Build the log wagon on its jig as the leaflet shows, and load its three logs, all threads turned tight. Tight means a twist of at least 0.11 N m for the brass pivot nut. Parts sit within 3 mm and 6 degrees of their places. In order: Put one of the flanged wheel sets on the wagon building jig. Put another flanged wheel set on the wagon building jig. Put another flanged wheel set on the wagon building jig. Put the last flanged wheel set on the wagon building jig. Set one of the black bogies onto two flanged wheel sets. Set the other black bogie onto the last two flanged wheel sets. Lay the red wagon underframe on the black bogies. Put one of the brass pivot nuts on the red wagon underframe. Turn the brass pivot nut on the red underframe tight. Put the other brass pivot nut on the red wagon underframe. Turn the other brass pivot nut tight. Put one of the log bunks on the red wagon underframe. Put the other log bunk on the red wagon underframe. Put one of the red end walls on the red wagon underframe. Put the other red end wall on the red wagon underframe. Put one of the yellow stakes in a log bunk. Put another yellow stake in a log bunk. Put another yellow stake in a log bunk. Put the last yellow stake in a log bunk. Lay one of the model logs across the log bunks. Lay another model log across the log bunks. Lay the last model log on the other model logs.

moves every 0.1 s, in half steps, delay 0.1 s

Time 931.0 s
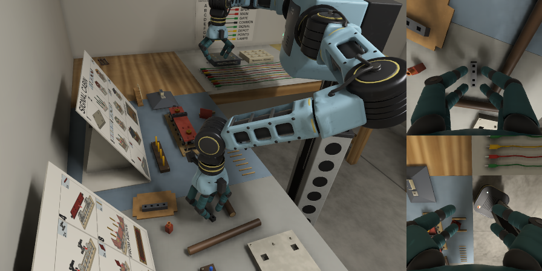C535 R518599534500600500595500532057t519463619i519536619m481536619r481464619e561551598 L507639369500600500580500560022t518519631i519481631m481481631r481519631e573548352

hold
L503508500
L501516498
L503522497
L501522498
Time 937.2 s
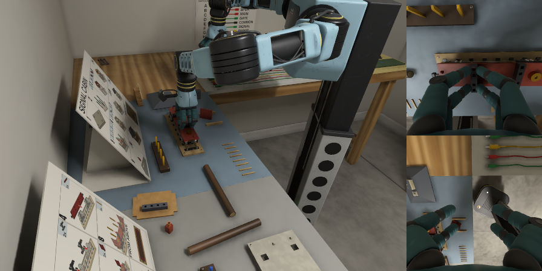C535 R518600534500600500595500532057t519463619i519536619m481536619r481464619e561551598 L490630452500600500471500596007t518511631i519488631m481488631r481511631e517548385

L503506500
L503506500
hold
hold
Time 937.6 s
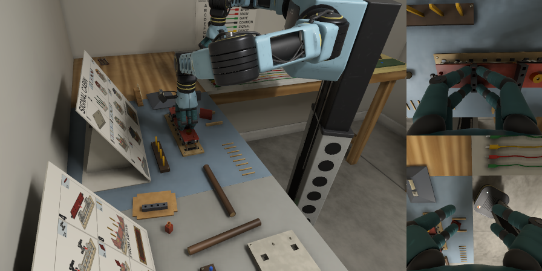C535 R518600535500600500595500532057t519463619i519536619m481536619r481464619e561551598 L490631452500600500471500596007t518510631i519488631m481488631r481511631e517548386

L501498498
hold
hold
hold
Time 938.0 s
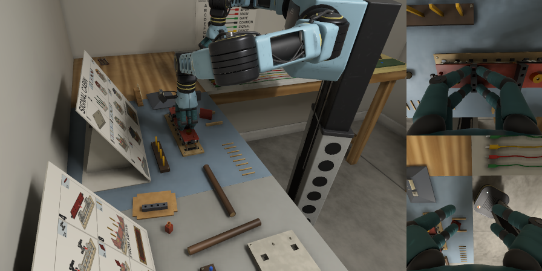C535 R518600535500600500595500532057t519463619i519536619m481536619r481464619e561551598 L490631452500600500471500596007t518510631i519488631m481488631r481511631e517548386

L503500500
hold
Lt500495498i500509497m500508497r500492497
Lt500501500i500501500m500501500r500501500
Lt500502500i500498500m500498500r500502500
Lt500504500i500496500m500496500r500504500
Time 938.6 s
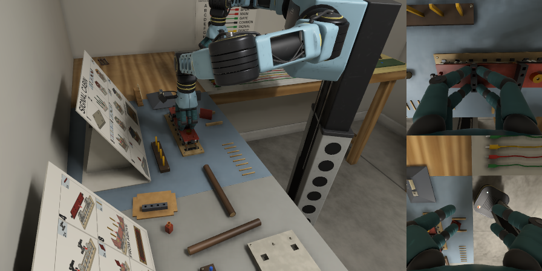C535 R518600534500600500595500532057t519463619i519536619m481536619r481464619e561551598 L490631452500600500471500596008t518511631i519487631m481488631r481512631e517548386

Lt500506500i500494500m500494500r500505500
Lt500506500i500494500m500494500r500506500
Lt500506500i500494500r500504500
Lm500498500r500503500
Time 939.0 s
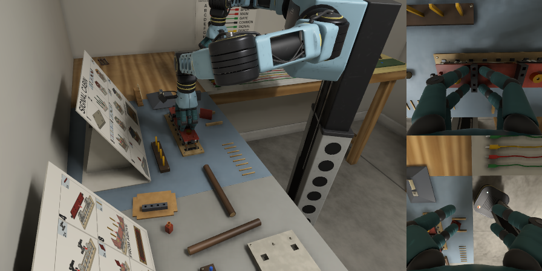C535 R518600535500600500595500532057t519463619i519536619m481536619r481464619e561551598 L490631452500600500471500596018t518517631i519483631m481483631r481517631e517548386

Li500497500
L503496500t500498499i500503499m500503499r500497499
L503490500t500494498i500510497m500509497r500491497
L501482498t500490497i500516495m500514495r500486495
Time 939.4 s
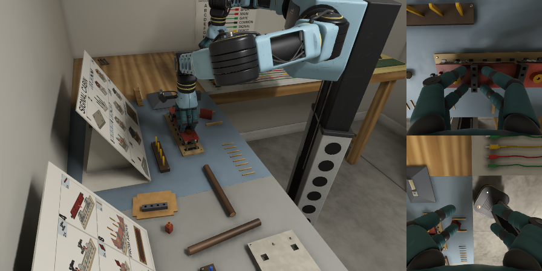C535 R518600534500600500595500532057t519463619i519536619m481536619r481464619e561551598 L490631452500600500471500596023t518519630i519480631m481482631r481518630e517548386

L506474511500502500500t500491497i500515495m500514495r500486495
L515466529500506500500t500503502i500495502m500494502r500506502
L531468559500520500500m500490504r500510504
L546474590498536499500i500490504
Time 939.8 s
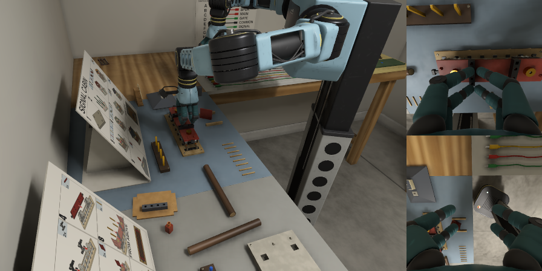C535 R518599534500600500595500532057t519463619i519536619m481536619r481464619e561551598 L491627455500600500473500596007t518513629i519490628m481490628r481510628e516547386

L559486615498554499500
L569496631500564500500
L571510632500566500500
L566522623502564501500e473516620
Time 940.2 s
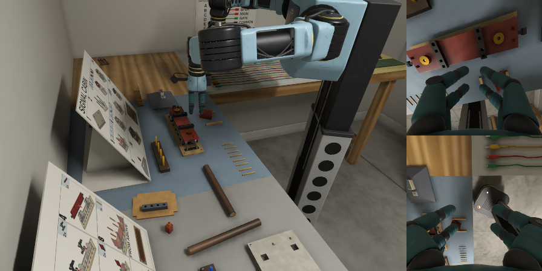C535 R518600535500600500595500532057t519463619i519536619m481536619r481464619e561551598 L500625473500600499501501600018t518517631i519483631m481483631r481517631e511547398

L554534600503552500500
L539540568503536500500
L524536539503520500500
L511524518
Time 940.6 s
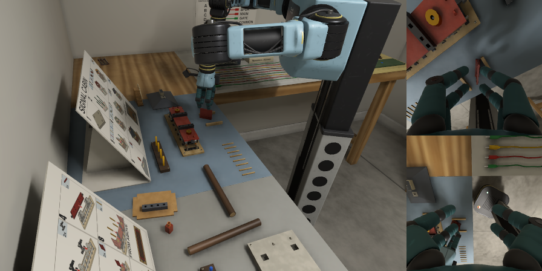C535 R518600535500600500595500532057t519463619i519536619m481536619r481464619e561551598 L508630489500600499528501596018t518517631i519483631m481483631r481517631e507550415

hold
hold
hold
hold
L502512494
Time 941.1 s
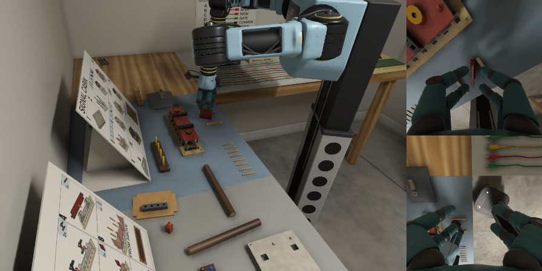C535 R518600535500600500595500532057t519463619i519536619m481536619r481464619e561551598 L509632490500600500531500595018t518517631i519483631m481483631r481517631e507552418

L502524491
L504534490
L504534493
L504526495
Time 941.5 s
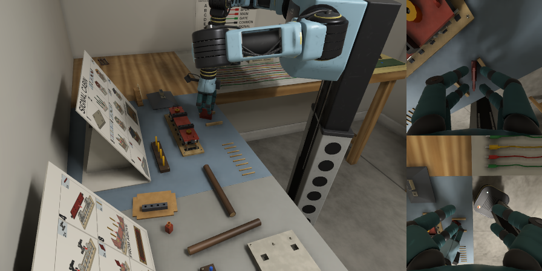C535 R518600535500600500595500532057t519463619i519536619m481536619r481464619e561551598 L509636489500600500531500595018t518517631i519483631m481483631r481517631e507553418

L503514497502502501500
L501504498
Lt500495500i500505500m500505500r500496500
hold
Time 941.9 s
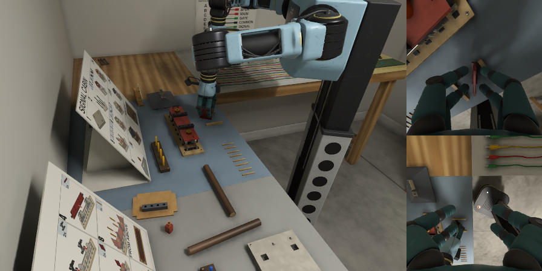C535 R518600535500600500595500532057t519463619i519536619m481536619r481464619e561551598 L509638489499600500531500595018t518517631i519483631m481483631r481517631e507555418

Lt500495500m500505500r500495500
Lt500495500i500505500m500505500r500495500
Lt500495500i500505500m500505500r500495500
Lt500495500i500505500m500505500r500495500
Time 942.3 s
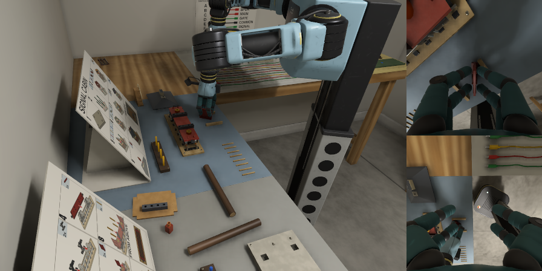C535 R518600535500600500595500532057t519463619i519536619m481536619r481464619e561551598 L509638489499600500531500595006t518511631i519489631m481489631r481512631e507555418

Lt500495500i500505500m500505500r500495500
Lt501500500i500500499m500505500r500495500
Lt500496498i500506497m500506497r500495498
Lt500492496i500512494m500511494r500489494
Lt500489494i500517492m500516491r500484491
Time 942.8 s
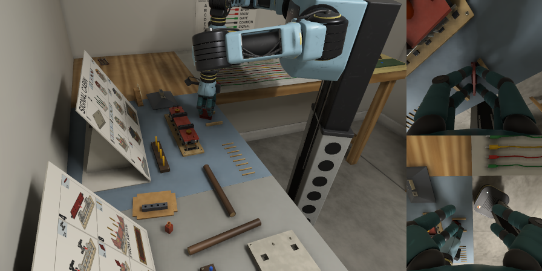C535 R518600535500600500595500532057t519463619i519536619m481536619r481464619e561551598 L509638489499600500531500595002t519508631i519491631m481492632r481509632e507555418

Lt500490495
hold
Lr500486493
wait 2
L501486498
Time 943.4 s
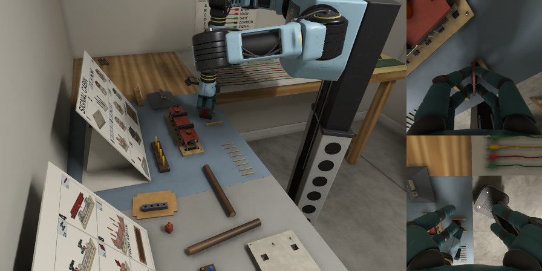C535 R518600535500600500595500532057t519463619i519536619m481536619r481464619e561551598 L509638489499600500531500595000t519507630i519492631m481493631r481508631e507555418

L501470496500498500500
L498446487500494500500
L494426471500488500500
L486414440500476500500
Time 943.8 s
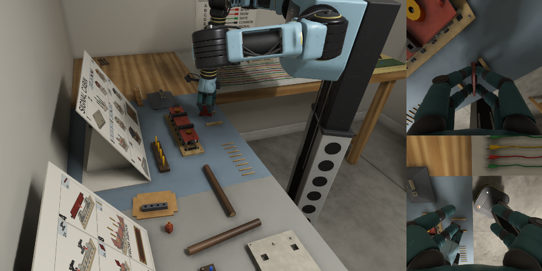C535 R518600535500600500595500532057t519463619i519536619m481536619r481464619e561551598 L509633488499600500530500595000t519507630i519492631m481493631r481508631e507553416

L478414407500462500500
L468428375498452499500
L463446357498446499500
L462468345498444499500e561478362
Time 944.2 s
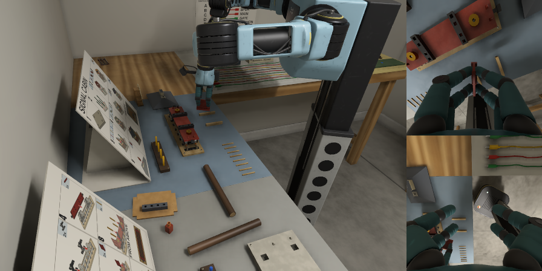C535 R518600535500600500595500532057t519463619i519536619m481536619r481464619e561551598 L505620474499600501510499599000t519507630i519492631m481493631r481508631e509546402

L459484343498444499500e570486373
L464500350497448497500e573494388
L466510365497456497500
L474518393497468497500
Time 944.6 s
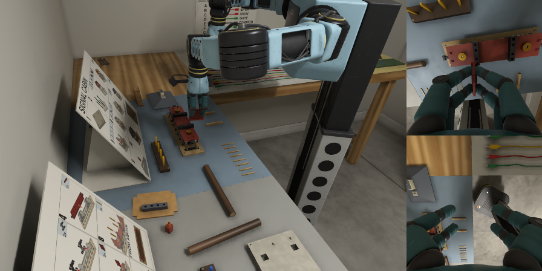C535 R518599534500600500595500532057t519463619i519536619m481536619r481464619e561551598 L498618450500600501480499598000t519507630i519492631m481493631r481508631e520543381

L482524423498480499500
L491518455
hold
hold
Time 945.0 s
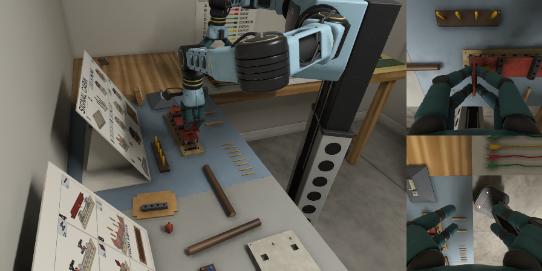C535 R518600534500600500595500532057t519463619i519536619m481536619r481464619e561551598 L495621437501600500469500595000t519507630i519492631m481493631r481508631e527544372

hold
L501500498499500502500
hold
hold
hold
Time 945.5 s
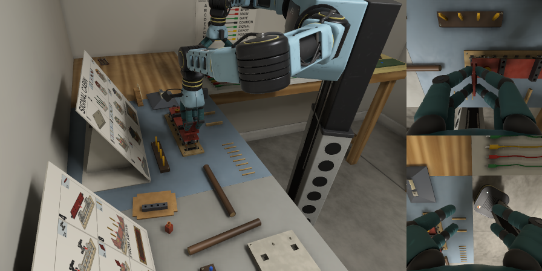C535 R518600534500600500595500532057t519463619i519536619m481536619r481464619e561551598 L495621437500600500469500595000t519507630i519492631m481493631r481508631e528545371

L502500501
L502504501500502500500
L500508503497504500500
L500512503497506500500
L500512503
L502512501
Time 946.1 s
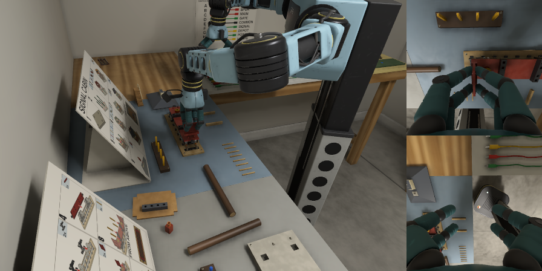C535 R518599534500600500595500532057t519463619i519536619m481536619r481464619e561551598 L495622437500600499471501596000t519507630i519492631m481493631r481508631e527545372

L503512500
L503512500
L503512500
L503510500
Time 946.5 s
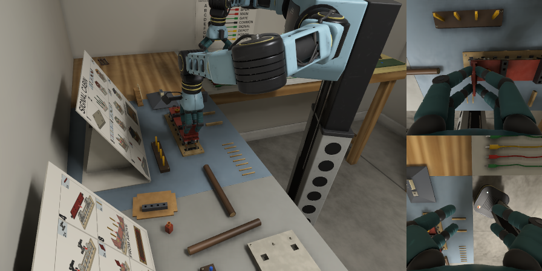C535 R518600534500600500595500532057t519463619i519536619m481536619r481464619e561551598 L494625437500600498472501596000t519507630i519492631m481493631r481508631e526546373

L503508500
L503506500
L501506498t500492496r501485492
L501506498
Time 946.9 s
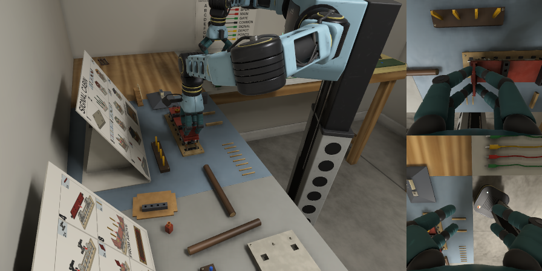C535 R518600534500600500595500532057t519463619i519536619m481536619r481464619e561551598 L495626437500600498472501596000t519507630i519492631m481493631r481508631e526546373

hold
L503498500
hold
hold
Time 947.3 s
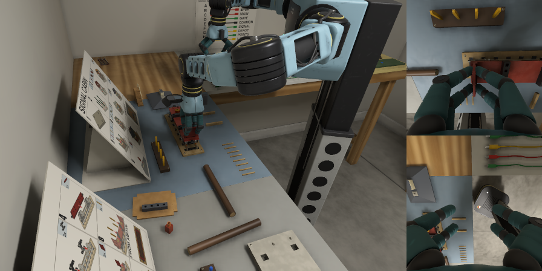C535 R519599535500600500595500532057t519463619i519536619m481536619r481464619e561551598 L495627437500600499472501596000t519507630i519492630m481493631r481508630e526546373

hold
hold
hold
Lt500494498i500510496m500510495r500490495
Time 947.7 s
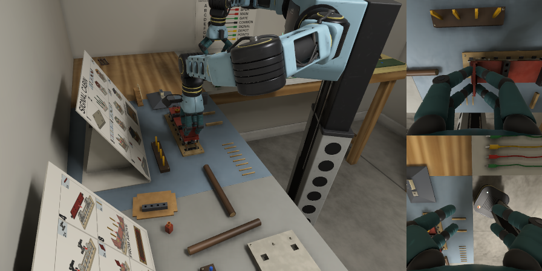C535 R518600534500600500595500532057t519463619i519536619m481536619r481464619e561551598 L495626437500600498472501596000t519507630i519492630m481493631r481508630e526546373

L500500500t500499499i500502499m500502499r500498499
Lt500502500i500498500m500498500r500501500
Lt500504500i500496500m500496500r500503500
Lt500506500i500494500m500493500r500506500
Lt500506500i500494500m500493500r500507500
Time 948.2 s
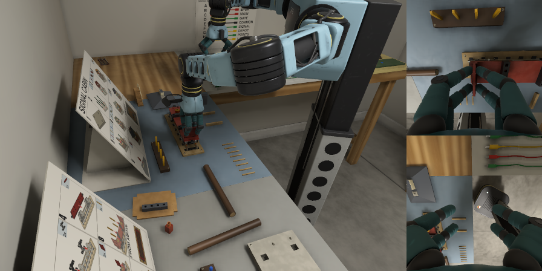C535 R518600534500600500595500532057t519463619i519536619m481536619r481464619e561551598 L494627437500600499472501596005t519510631i519490631m481490631r481510631e526546373

Li500496500m500495500r500504500
Lm500498500
L503498500
L503496500
L503492500
